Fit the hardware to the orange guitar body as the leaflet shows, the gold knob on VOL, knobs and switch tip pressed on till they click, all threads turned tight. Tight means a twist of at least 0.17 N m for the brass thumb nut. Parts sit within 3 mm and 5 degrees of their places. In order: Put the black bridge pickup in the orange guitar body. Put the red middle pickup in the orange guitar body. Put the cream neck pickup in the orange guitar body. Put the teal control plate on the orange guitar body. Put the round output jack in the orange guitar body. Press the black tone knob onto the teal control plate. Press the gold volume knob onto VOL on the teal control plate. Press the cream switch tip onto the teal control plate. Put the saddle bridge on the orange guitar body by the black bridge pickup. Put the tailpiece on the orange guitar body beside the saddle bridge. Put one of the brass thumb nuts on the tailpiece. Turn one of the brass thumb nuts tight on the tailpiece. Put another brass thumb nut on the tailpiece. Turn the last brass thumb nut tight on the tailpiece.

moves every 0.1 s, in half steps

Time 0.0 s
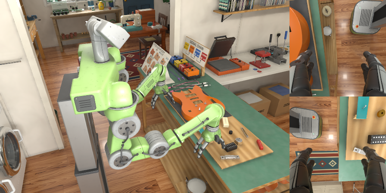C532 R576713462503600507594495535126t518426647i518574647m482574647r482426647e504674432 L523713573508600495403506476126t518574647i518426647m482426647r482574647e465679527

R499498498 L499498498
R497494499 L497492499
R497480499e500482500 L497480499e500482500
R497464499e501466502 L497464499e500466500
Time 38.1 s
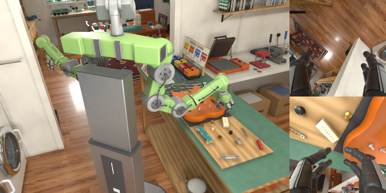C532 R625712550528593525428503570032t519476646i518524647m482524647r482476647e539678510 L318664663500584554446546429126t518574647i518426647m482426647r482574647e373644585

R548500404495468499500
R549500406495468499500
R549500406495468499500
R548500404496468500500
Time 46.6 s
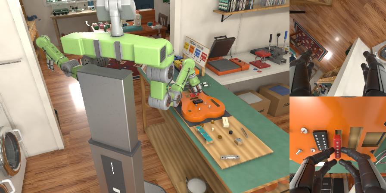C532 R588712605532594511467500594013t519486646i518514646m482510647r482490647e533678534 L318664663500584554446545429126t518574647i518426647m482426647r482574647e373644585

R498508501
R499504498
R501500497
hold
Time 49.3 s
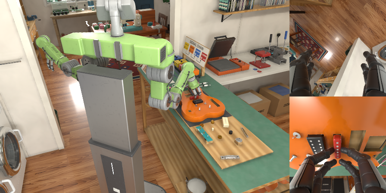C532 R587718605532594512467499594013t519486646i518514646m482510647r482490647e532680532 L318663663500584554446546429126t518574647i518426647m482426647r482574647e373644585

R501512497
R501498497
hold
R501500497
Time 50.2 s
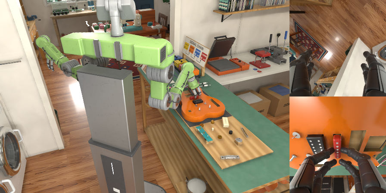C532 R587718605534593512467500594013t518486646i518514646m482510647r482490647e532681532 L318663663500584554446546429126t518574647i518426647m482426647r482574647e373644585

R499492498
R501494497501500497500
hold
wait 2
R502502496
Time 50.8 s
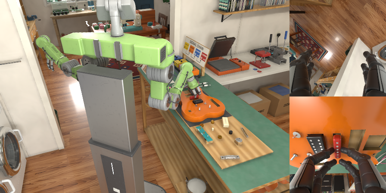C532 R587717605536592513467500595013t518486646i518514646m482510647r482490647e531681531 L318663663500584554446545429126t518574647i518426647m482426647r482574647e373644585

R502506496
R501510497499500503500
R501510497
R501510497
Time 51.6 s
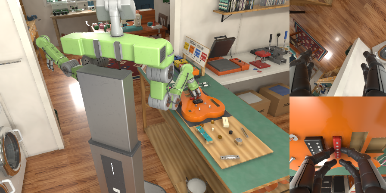C532 R587720605535593512467500595013t518486646i518514646m482510647r482490647e531682531 L318663663500584554446546429126t518574647i518426647m482426647r482574647e373644585

hold
hold
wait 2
Rt500509497i500486495m500485493r500515493
Rt500503499i500495499m500495498r500505498
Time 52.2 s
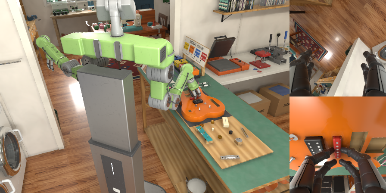C532 R587720605535593512467500595013t518485646i518514646m482510647r482490647e531682531 L318663663500584554446546429126t518574647i518426647m482426647r482574647e373644585

Rt500499500i500501500m500501500r500499500
Ri500501500m500502500r500498500
Rt500499500i500502500m500503500r500497500
Rt500498500i500502500m500503500r500497500
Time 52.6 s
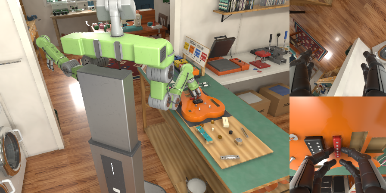C532 R587720605535593512467500595017t518483647i518516647m482512647r482488647e531682531 L318663663500584554446546429126t518574647i518426647m482426647r482574647e373644585

Rt500494500i500506500m500507500r500493500
Ri500506500m500509500r500492500
Rt500498500i500504500m500507500
Rt500501500
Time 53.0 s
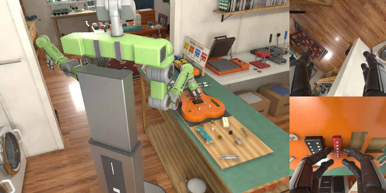C532 R587720605535593512467500595028t518478647i518521647m482520647r482481647e531682531 L318664663500584554446546429126t518574647i518426647m482426647r482574647e373644585

hold
Rr500500499
Rm500500499
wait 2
R502486499t500494500i500506500m500506500r500494500
R504472495500498500500t500489500i500512500m500511500r500488500
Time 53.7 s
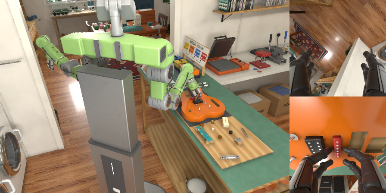C532 R587719605535593512467500594029t518478647i518523647m482522646r482479646e531682532 L318664663500584554446546429126t518574647i518426647m482426647r482574647e373644585

R513466478502494499500t500489500i500510500m500511500
R526468457502488499500t500494500m500507500
R541476436502480499500
R553484424499470498500
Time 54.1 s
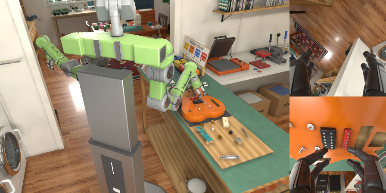C532 R593712598534592517458499591049t518468647i518533647m482532646r482468646e532681526 L318664663500584554446546429126t518574647i518426647m482426647r482574647e373644585

R555492425497466499500
R551498433497466499500
R547502435497464499500
R544500437497464499500
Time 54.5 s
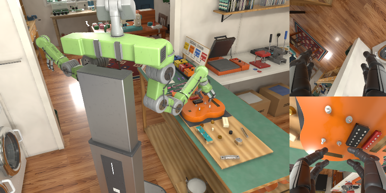C532 R604711583529593524436500577049t518468647i518533647m482532646r482468646e533682518 L318663663500584554446546429126t518574647i518426647m482426647r482574647e373644585

R541498436496466498500
R538500435495466499500
R536500435496464500500
R536500432497464502500
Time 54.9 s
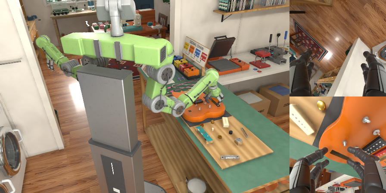C532 R611711571524593528420503560049t518468647i518533647m482532646r482468646e536681514 L318664663500584554446546429126t518574647i518426647m482426647r482574647e373644585

R537502429497464502500
R536504427497464502500
R537512425497466502500
R538518426499470503500
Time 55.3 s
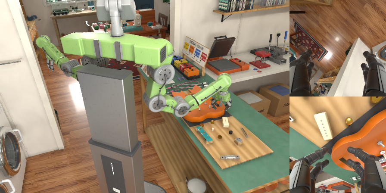C532 R619712554513594532405502533049t518468647i518533647m482532646r482468646e542678511 L318664663500584554446546429126t518574647i518426647m482426647r482574647e373644585

R532524441499476503500
R522526459499484503500
R512526477498490501500
R506520490
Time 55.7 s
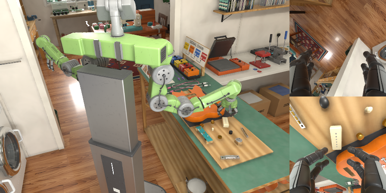C532 R624718545506594533402500519049t518468647i518533647m482532646r482468646e547677508 L318663663500584554446546429126t518574647i518426647m482426647r482574647e373644585

R501514495500498500500
R500510496
hold
hold
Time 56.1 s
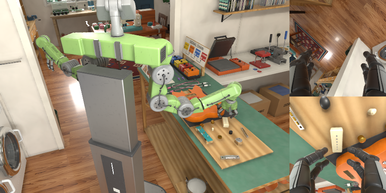C532 R625720544506594533402500518049t518468647i518533647m482532646r482468646e547678508 L318663663500584554446546429126t518574647i518426647m482426647r482574647e373644585

hold
hold
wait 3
R503518498
R503536498
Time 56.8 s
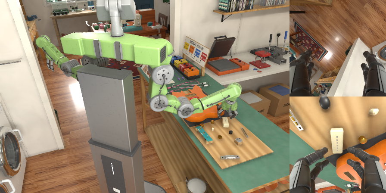C532 R625723544506594533402500518049t518468647i518533647m482532646r482468646e547678508 L318664663500584554446546429126t518574647i518426647m482426647r482574647e373644585

R502542499
R502534499
R501518497
hold
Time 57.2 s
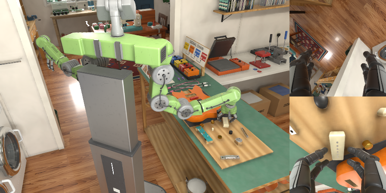C532 R625729545506594533402500518049t518468647i518533647m482532646r482468646e547680508 L318663663500584554446545429126t518574647i518426647m482426647r482574647e373644585

R501500497
hold
Rt500503500i500497500m500498500r500502500
Rt500505500i500495500m500495500r500505500
Rt500505500i500495500
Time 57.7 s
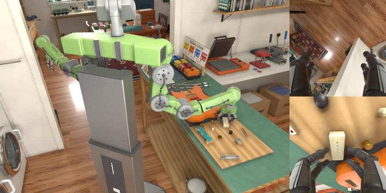C532 R625729545506594533402500518042t518471647i518530647m482530646r482471646e547680508 L318663663500584554446546429126t518574647i518426647m482426647r482574647e373644585

Rt500505500i500495500m500495500r500505500
Rt500505500i500495500m500495500r500504500
Rt500505500i500495500m500495500r500504500
Rt500505500i500495500m500495500r500504500
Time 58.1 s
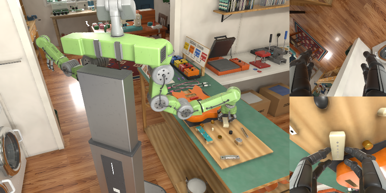C532 R625729545506594533402500518033t518476647i518525647m482524646r482476646e547680508 L318663663500584554446546429126t518574647i518426647m482426647r482574647e373644585

Rt500500499i500499500m500496500r500504500
Rt500500499m500496500r500504500
Rm500496500r500504500
Rm500496500r500504500
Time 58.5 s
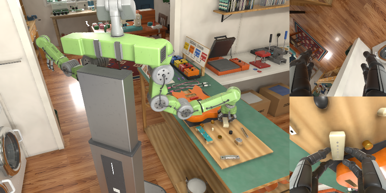C532 R625729545506594533402500518034t518476647i518525647m482520646r482480646e547680508 L318663663500584554446546429126t518574647i518426647m482426647r482574647e373644585

Rm500496500r500504500
Rm500496500r500504500
Rm500496500r500504500
Rm500496500r500504500
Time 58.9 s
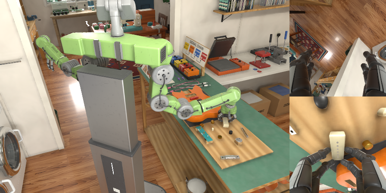C532 R625729545506594533402500518034t518476646i518525647m482514646r482485646e547680508 L318663663500584554446546429126t518574647i518426647m482426647r482574647e373644585

Rm500495500r500504500
Rm500495500r500504500
Rm500495500r500504500
Rm500495500r500504500
